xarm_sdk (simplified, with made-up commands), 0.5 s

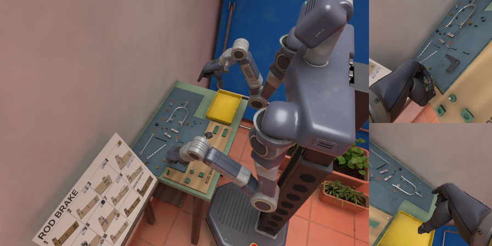R 398 -200 204, 0 -1 -100, 100 0 0, 70, tips 15 -12 123, 15 104 124, 6 43 75, -10 40 66, -22 39 60. L 389 187 57, -5 5 -100, -96 29 6, 0, tips 18 -37 106, 19 -53 108, 7 -45 62, -10 -43 56, -22 -42 51. Base. Camera 138 705 1005, 26 -59 -76, -92 -39 0
right.set_servo_cartesian([397.7, -200.3, 203.7, -179.7, 0.4, 90.0])
right.set_gripper_position(624)
right.move_thumb(14.7, -11.9, 122.7)
right.move_index(15.1, 103.8, 124.3)
right.move_middle(6.1, 43.2, 74.6)
right.move_ring(-9.7, 40.3, 66.4)
right.move_little(-21.6, 39.2, 60.1)
left.set_servo_cartesian([388.6, 186.7, 57.2, 176.7, 1.9, -106.8])
left.set_gripper_position(0)
left.move_thumb(17.7, -36.6, 106.0)
left.move_index(19.3, -52.6, 108.0)
left.move_middle(6.6, -45.5, 62.5)
left.move_ring(-10.0, -43.3, 55.8)
left.move_little(-21.7, -41.6, 51.2)
base.move(0.0, 0.0, 0.0)

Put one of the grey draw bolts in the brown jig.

right.set_servo_cartesian([397.9, -200.5, 203.7, -179.8, 0.4, 90.0])
right.set_gripper_position(622)
right.move_thumb(14.8, -11.4, 123.1)
right.move_index(15.0, 104.7, 123.8)
right.move_middle(6.1, 43.2, 74.5)
right.move_ring(-9.9, 40.4, 67.1)
right.move_little(-21.1, 38.5, 60.9)
left.set_servo_cartesian([337.4, 232.4, 28.2, 171.4, 2.4, -108.9])
left.set_gripper_position(5)
left.move_thumb(18.2, -40.1, 104.0)
left.move_index(20.0, -48.5, 105.8)
left.move_middle(6.6, -44.7, 63.3)
left.move_ring(-10.1, -43.6, 55.6)
left.move_little(-21.4, -41.5, 51.2)
base.move(-0.1, 0.1, 0.0)
